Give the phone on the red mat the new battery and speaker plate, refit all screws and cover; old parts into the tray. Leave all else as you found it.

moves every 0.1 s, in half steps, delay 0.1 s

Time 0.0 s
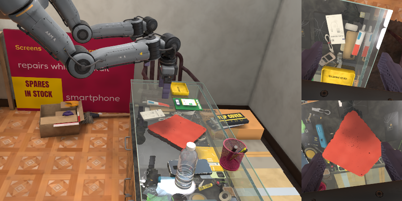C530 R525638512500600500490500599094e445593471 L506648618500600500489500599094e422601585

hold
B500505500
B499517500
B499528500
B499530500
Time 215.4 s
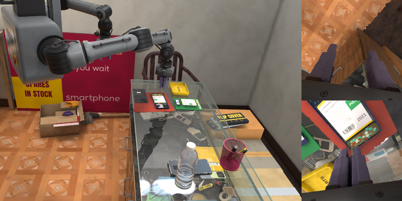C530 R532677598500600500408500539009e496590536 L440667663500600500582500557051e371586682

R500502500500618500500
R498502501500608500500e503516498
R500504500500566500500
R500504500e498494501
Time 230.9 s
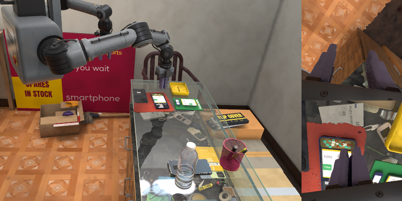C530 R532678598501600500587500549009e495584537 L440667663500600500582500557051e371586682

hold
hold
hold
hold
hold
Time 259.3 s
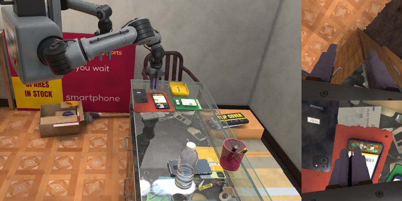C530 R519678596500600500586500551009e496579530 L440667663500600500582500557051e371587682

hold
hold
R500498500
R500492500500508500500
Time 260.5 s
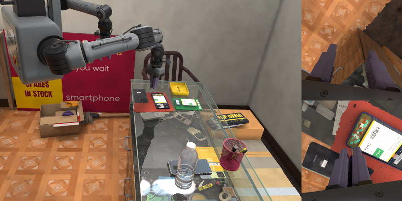C530 R519676596500600500566500425009e498585528 L440667663500600500582500557051e371587682

R500500500500618500500e501500497
R500500500500616500500e500500500
R499500498499616498500e501502497
R499500498499618498500e500500500
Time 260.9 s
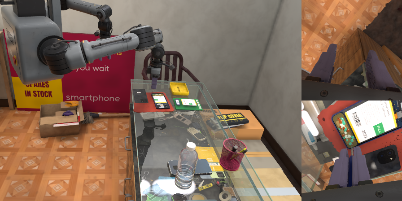C530 R519676596500600500494500400009e498585528 L440667663500600500582500557051e371587682

R499500498500618500500e501500497
R500500500500616500500e501502497
R500500500500616500500e500502500
R500500500500616500500e500500500
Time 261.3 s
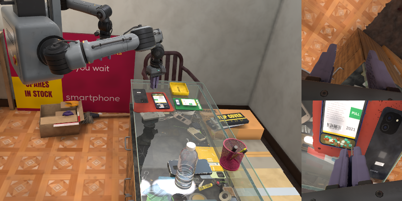C530 R519676595500600500412500452009e499586528 L440667663500600500582500557051e371587682

R500500500500618500500e499496498
R500500500500618500500e500496496
R497500499500616500500e502504499
R498502501500618500500e502506496
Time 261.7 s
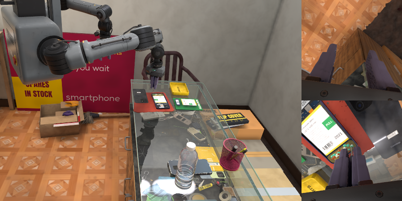C530 R519676595500600500408500539009e499585528 L440667663500600500582500557051e371587682

R500504500500618500500e501502497
R500504500500608500500
R500502500500566500500
R500504500500522500500
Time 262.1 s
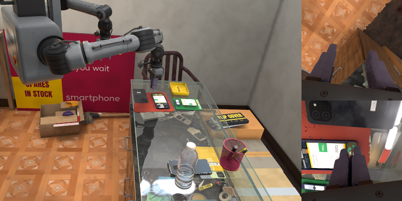C530 R519677595500600500461500592009e499587528 L440667663500600500582500557051e371587682

R500504500
R500506500500496500500
R500504500500478500500
R500504500500456500500
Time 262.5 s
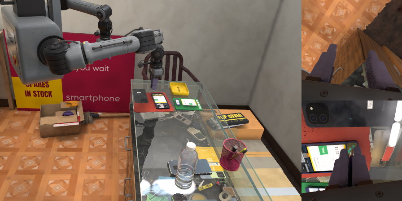C530 R519678595499600500469500595009e499588528 L440667663500600500582500557051e371587682

R499504498500432500500e495482503
R499504498500412500500
R499504498500398500500
R499504498500386500500
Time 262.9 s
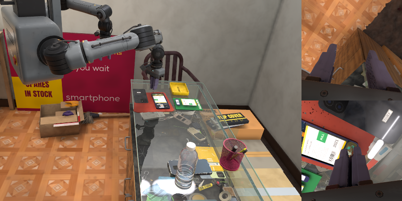C530 R519678595500600500422500563009e498585528 L440667663500600500582500557051e371587682

R500504500500382500500
R500504500499382498500
R500504500499380498500
R500504500500380500500e486472512
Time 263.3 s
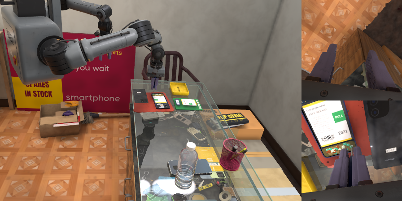C530 R519678595500600500402500479009e497580529 L440667663500600500582500557051e371587682

R500504500498382501500e490482510
R499504498500382500500e496492505
R497504499500380500500e500500500
R497504499500380500500e503506501
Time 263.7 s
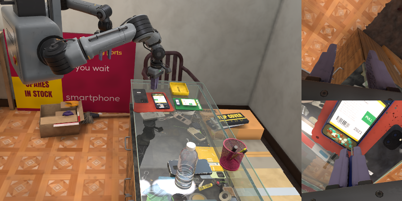C530 R520678595500600500455500410009e495576531 L440667663500600500582500557051e371587682

R498504501498380501500e501506502
R498504501498382501500e501506502
R497504499500382500500e502504499
R497504499501380502500e501500497
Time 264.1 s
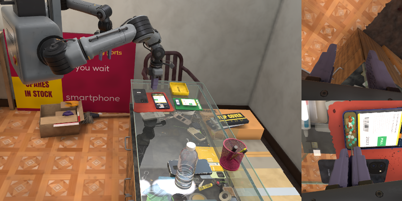C530 R519678596500600499543499410009e495577531 L440667663500600500582500557051e371587682

R497504499499382503500e498498501
R497504499498382501500e499500503
R497504499500382500500e502504499
R497504499500382500500e500500500
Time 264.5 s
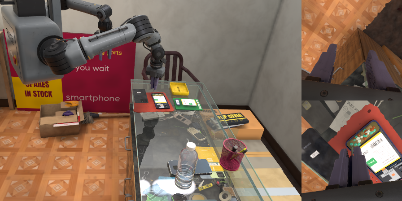C530 R519678596500600500597500477009e495577531 L440667663500600500582500557051e371586682

R499504498500380500500e502502499
R499504498498382501500e500500500
R499504498498392501500e502506499
R497504499500410500500e505512497
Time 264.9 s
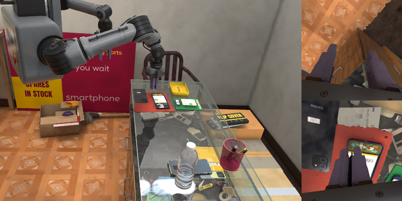C530 R519678596500600500579500561009e495576531 L440667663500600500582500557051e371586682

R499504498500446500500
hold
R499504498498496501500
hold
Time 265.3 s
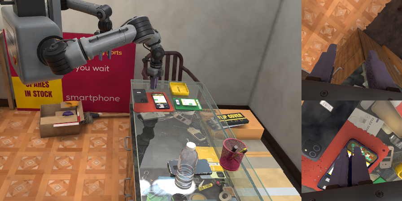C530 R519678596500600500555500583009e495577531 L440667663500600500582500557051e371587682

hold
hold
hold
R499504498500500500500
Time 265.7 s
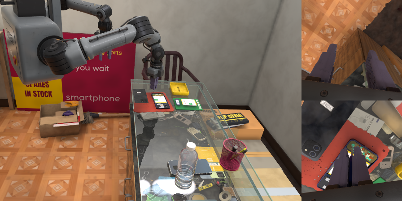C530 R519678596500600500555500584009e495577531 L440667663500600500582500557051e371587682

hold
hold
R499500498
R499494498
R500488500
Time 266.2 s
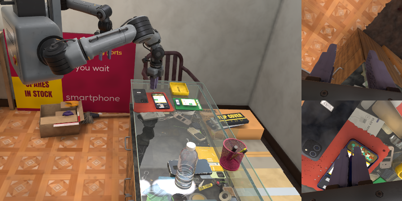C530 R519677596500600500555500584009e495577531 L440667663500600500582500557051e371587682

R500488500
R500490500
R499494498
R499498482
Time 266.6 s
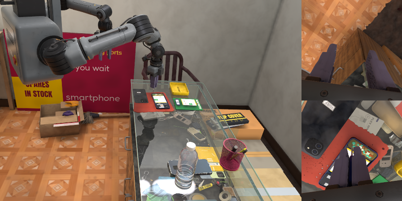C530 R519675595500600500555500584009e495576530 L440667663500600500582500557051e371587682

R497500463
R494502453
R493504451
R495508466
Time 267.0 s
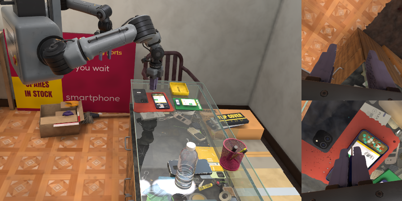C530 R518675587500600500555500584009e497575523 L440667663500600500582500557051e371587682

R500512484e511516482
R502514496e510524494
R505510502e506518499
R505506502
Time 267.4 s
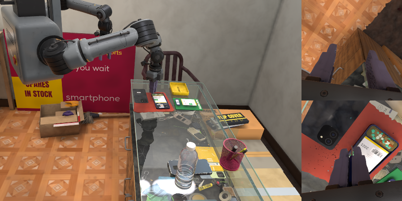C530 R518677584500600500555500584009e499577519 L440667663500600500582500557051e371587682

R507500501
R505496502
R505494502
R503486501
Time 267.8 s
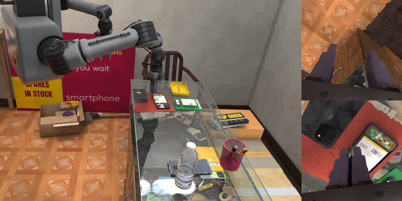C530 R519678584500600500555500584009e499578519 L440667663500600500582500557051e371587682

R500480500
R500486500
hold
R500500500
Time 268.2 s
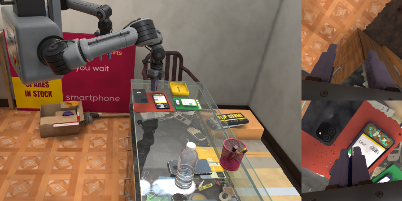C530 R519675584500600500555500584009e499576518 L440667663500600500582500557051e371587682

hold
R500498500
R500484496500504500500
R500472488500514500500
R502474483500550500500
R502482478500586500500
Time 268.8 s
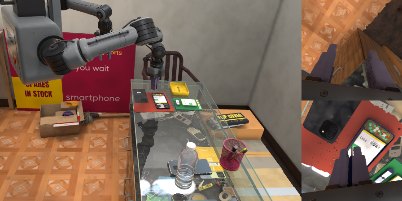C530 R519671583500600500563500577009e499575517 L440667663500600500582500557051e371587682

R501490474500602500500
R502494471500606500500
R503496469500606500500e506504469
R503496469500606500500e501492469
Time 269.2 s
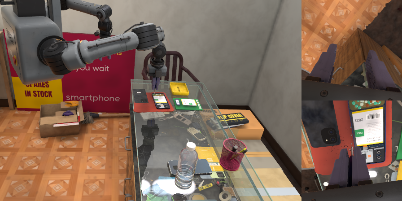C530 R520669578500600500598500521009e501578510 L440667663500600500582500557051e371587682

R503496469500606500500e502498471
R501496469500608500500e500496472
R501494469500608500500e501500469
R503494469500606500500e499498470
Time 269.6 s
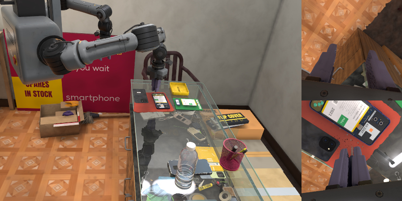C530 R520668571500600500582500442009e501577503 L440667663500600500582500557051e371587682

R503496469500606500500e498494471
R501496469500604500500e499500470
R502496471500594500500e498496476
R501496477500578500500e496492481
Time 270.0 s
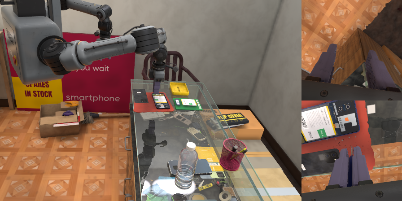C530 R521667563500600500505500400009e501577496 L440667663500600500582500557051e371587682

R502498487500548500500e497494490
Re499498498
R500500500
hold
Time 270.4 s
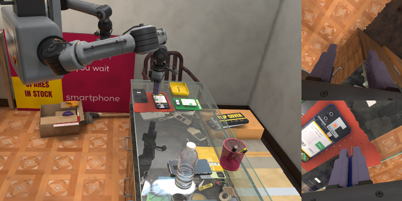C530 R521666560500600500476500403009e500575493 L440667663500600500582500557051e371587682

hold
hold
hold
R499500498
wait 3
R501498502
R500498504 B500500499
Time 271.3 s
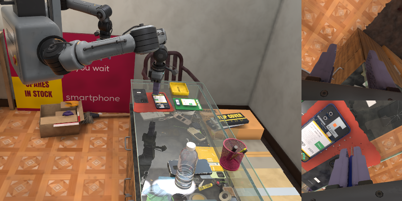C530 R521666560500600500477500403009e500575493 L440667663500600500582500557051e371587682

R499500507 B500500497
R499502510500498500500 B500500495
R498500513500496500500 B500500493
R497500515500496500500 B500500491
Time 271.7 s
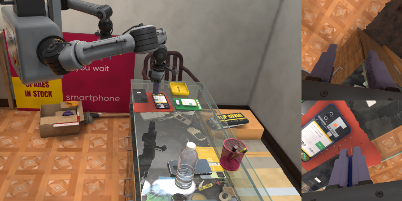C530 R521666561500600500476500403009e500575493 L440667663500600500583500556051e372587682

R497500520500496500500 B500501490
R498500522500496500500 B500501488
R498500524500494500500 B500501487
R497500527500494500500 B500500486
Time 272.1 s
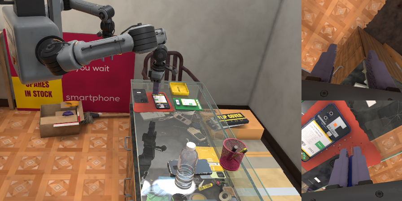C530 R521666560500600500477500403009e499575493 L444667661500600500584500554051e376587683

R497498531500494500500 B500500484
R496498534500494500500 B501501482
R495500535500492500500 B501501482
R496502537500492500500 B500501481
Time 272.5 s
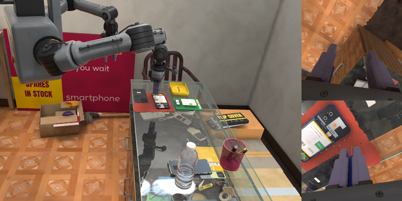C530 R521666560500600500476500403009e496575494 L450667657500600500587500549051e383587683

R496500537500492500500 B500501480
R495500540500492500500 B500501478
R495498544500492500500 B501501478
R495500544500490500500 B501501477
